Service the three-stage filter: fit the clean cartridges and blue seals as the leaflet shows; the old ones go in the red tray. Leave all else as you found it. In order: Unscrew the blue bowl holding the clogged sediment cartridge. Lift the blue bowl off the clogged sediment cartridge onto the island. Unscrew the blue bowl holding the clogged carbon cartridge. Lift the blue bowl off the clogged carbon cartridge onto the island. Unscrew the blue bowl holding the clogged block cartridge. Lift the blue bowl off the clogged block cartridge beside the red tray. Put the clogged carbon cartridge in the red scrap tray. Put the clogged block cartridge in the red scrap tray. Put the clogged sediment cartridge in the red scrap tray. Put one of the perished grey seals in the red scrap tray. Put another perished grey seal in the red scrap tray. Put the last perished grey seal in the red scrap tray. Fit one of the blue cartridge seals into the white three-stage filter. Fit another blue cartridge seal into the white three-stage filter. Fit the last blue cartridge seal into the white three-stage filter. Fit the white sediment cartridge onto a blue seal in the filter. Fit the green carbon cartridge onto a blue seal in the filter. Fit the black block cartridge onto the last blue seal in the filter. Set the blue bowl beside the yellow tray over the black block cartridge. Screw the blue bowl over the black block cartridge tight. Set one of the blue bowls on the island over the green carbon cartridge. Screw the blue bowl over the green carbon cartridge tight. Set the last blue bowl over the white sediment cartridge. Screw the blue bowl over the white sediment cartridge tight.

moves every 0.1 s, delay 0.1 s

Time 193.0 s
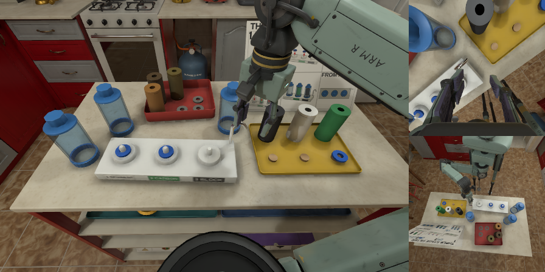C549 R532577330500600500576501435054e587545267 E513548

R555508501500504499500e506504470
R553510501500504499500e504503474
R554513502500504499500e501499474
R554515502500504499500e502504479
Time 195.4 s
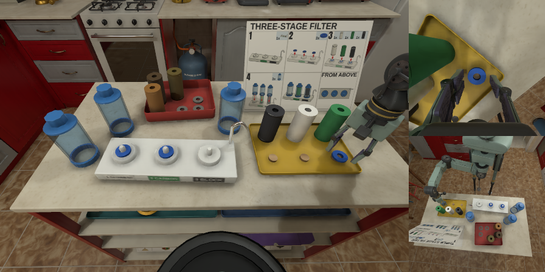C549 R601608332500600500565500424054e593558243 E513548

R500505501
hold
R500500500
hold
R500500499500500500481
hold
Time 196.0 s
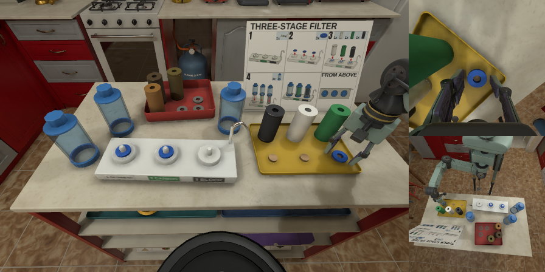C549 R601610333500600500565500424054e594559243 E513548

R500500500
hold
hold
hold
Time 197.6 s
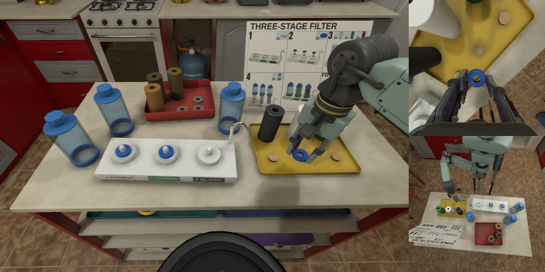C549 R564597324501600500565500424037e590549239 E513548

R443491494e494482518
R444492496e497491528
R443492498e498497537
R444492502e497500546
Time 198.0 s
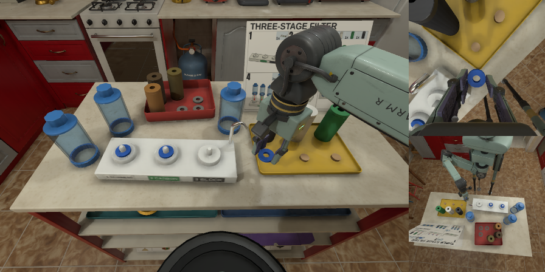C549 R537593320501600500565500424037e588542247 E513548

R444492506e493498552
R447494511e489500557
R453496515e486502556
R468501515e487501540
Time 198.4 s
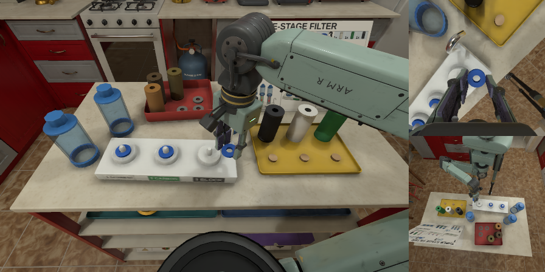C549 R513590322501600500565499424037e585541269 E513548

R480504513
R491504507
hold
hold
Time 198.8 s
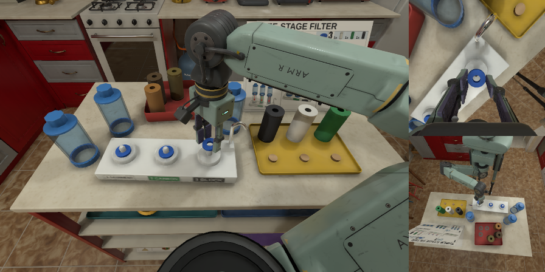C549 R504591327501600500565499424037e580540281 E513548

hold
R500505500
R500511500
R501513500
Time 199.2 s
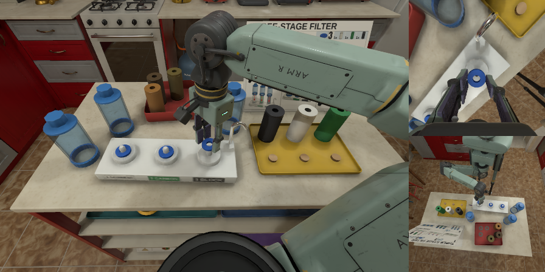C549 R504592327500600500565500424037e580541281 E513548

R500512499
R500511499
R500511500
R500511500
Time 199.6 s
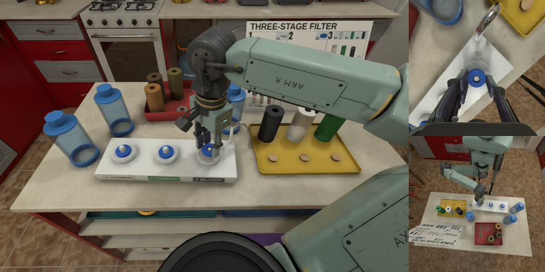C549 R504597327500600500565500424037e581543281 E513548

R500509500
R500504500500500500505
R500501500
R500501500
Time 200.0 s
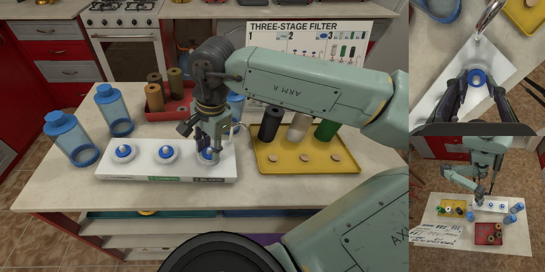C549 R504600327500600500565500424039e581544282 E513548

hold
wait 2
R500501500500500500529
hold
hold
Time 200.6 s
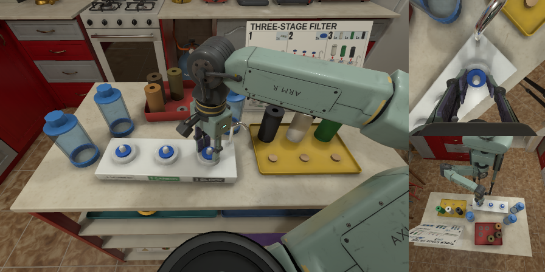C549 R504600327500600500565500424039e581544282 E513548

hold
hold
hold
hold
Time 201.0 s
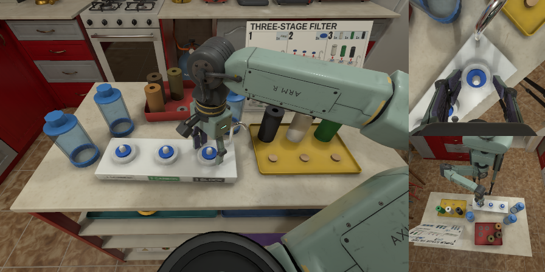C549 R504601327500600500565500424067e581544282 E513548

hold
R500494500
R501484500
R507473502
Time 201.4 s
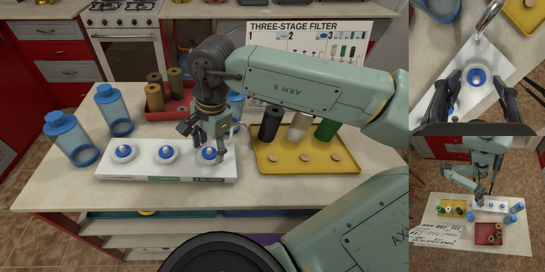C549 R504599327500600500565500424068e581544281 E513548

R514463505
R523459509
R533462512
R541472515
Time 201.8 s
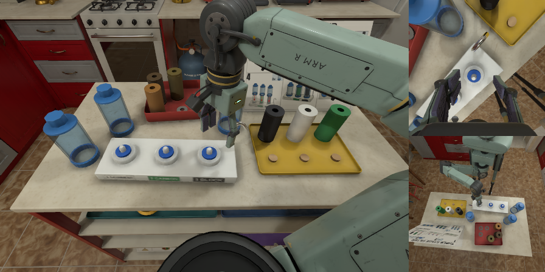C549 R511583330500600500565500424068e582541278 E513548

R546482517e507504485
R549490519e507506487
R551494519
R550498519
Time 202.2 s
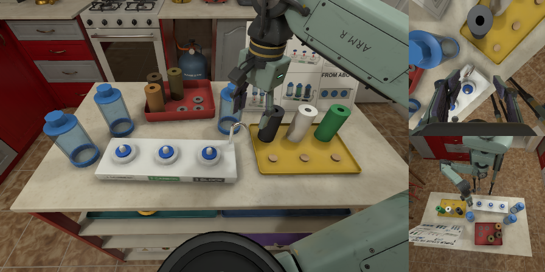C549 R528576337499600500565500424068e585543271 E513548

R551499519e503501490
R551499519e499491489
R552499519e499494494
R551500520
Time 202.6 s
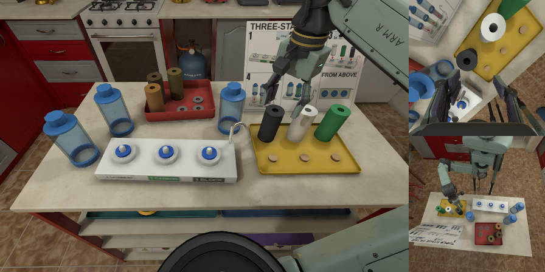C549 R552575346499600499565500424068e586544268 E513548

R549503519
R542507516
R530511511
R518513507
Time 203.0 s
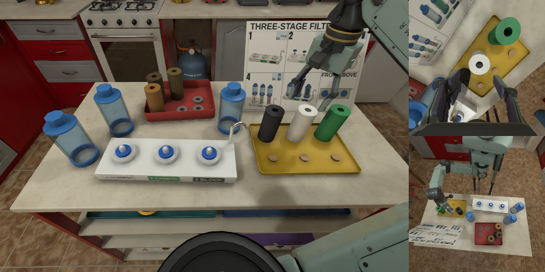C549 R571577353499600499565500424068e587546269 E513548

R507512503
R502508501
R500504500
hold
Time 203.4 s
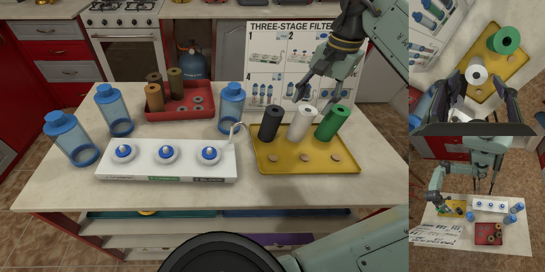C549 R575581354500600500565500424068e587548270 E513548

hold
hold
R500508501
R501516501
R501520501
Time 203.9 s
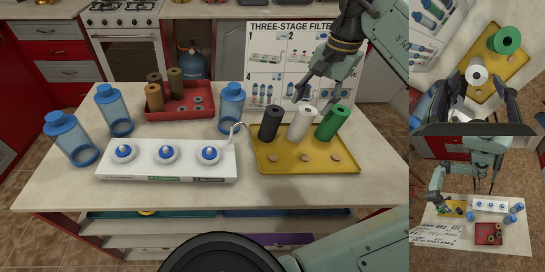C549 R574582355500600500565500424068e588549270 E513548

R500519500e502502495
R499517500e500496494
R500513499e500495495
R500507500e500498497
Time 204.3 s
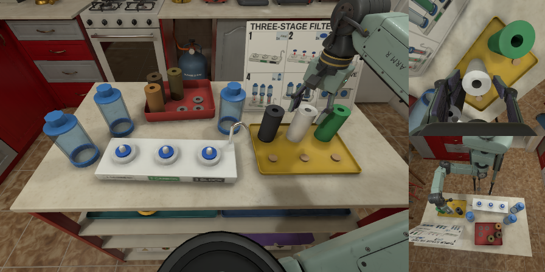C549 R575590355500600500565500424068e589550268 E513548

hold
R500500500
hold
R500500500500500500474
hold
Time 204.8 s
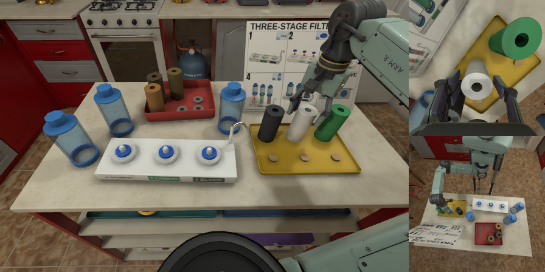C549 R575592355500600500565500424068e589550267 E513548

hold
hold
hold
hold
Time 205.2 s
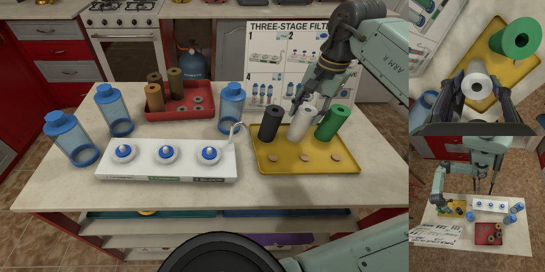C549 R575592355500600500565500424053e589550267 E513548

hold
hold
R500498500
R500489499
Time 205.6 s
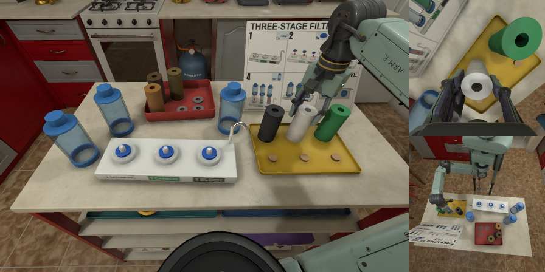C549 R575592355500600500565500424052e589550267 E513548

R498478499
R495464499
R492454499
R489449498
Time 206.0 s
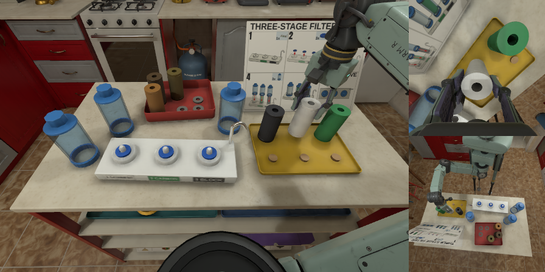C549 R574583354500600500565500424052e587546268 E513548

R485448497
R476453496
R465461494
R455477492
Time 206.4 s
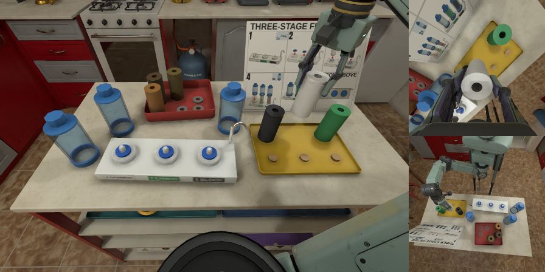C549 R569564353500600500565500424052e581535270 E513548

R450492491e492487500
R447501490e493489500
R446504490e494493504
R445504490e497503514
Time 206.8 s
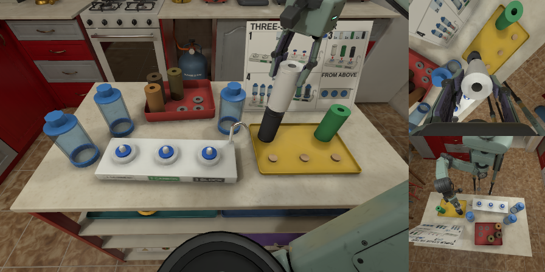C549 R546556349501600500565499424052e577529271 E513548

R444503490e496504518
R445503490e492499518
R445502490e490501524
R445502490e488500525
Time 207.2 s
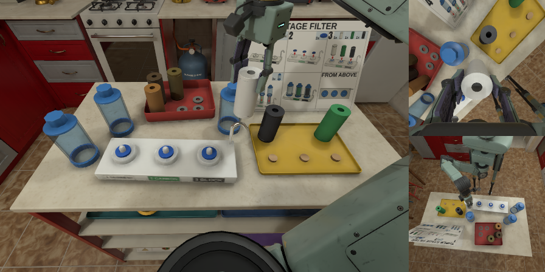C549 R523558344501600500565500424052e574528277 E513548

R446504490e486502528
R445505490e483503531
R447507490e481506534
R447508491e478505534
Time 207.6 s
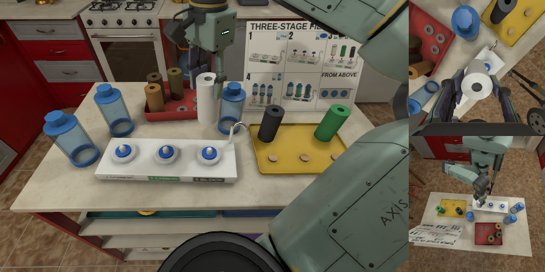C549 R499559339501600500565499424052e568528290 E513548

R447508491e474506535
R446509490e470505535
R446509490e467507535
R446509490e463507534
